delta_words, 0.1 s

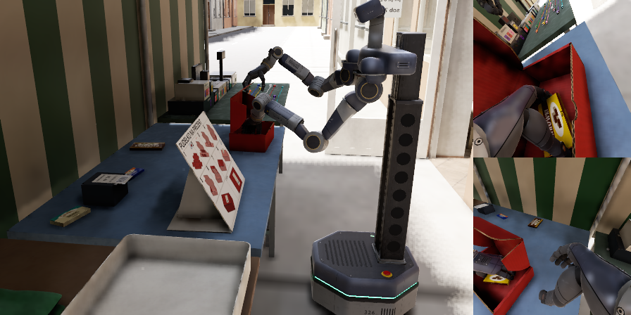R 90 371 2259, -1 85 -53, -100 0 2, 63, tips 15 8 124, 21 85 125, 4 85 125, -13 86 122, -28 88 109. L 80 580 2021, -5 100 -2, 28 0 -96, 96, tips 15 16 121, 21 -105 124, 4 -105 126, -12 -106 122, -28 -100 105. Base. Camera 1398, 0 31 95, 100 1 0

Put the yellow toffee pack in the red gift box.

R right 0 close 1t500500500i500501499m500500500r500500500l500500500 L right 0 tipaway 0t500501500i500499500m500499500r500499500l500500500 B500500500
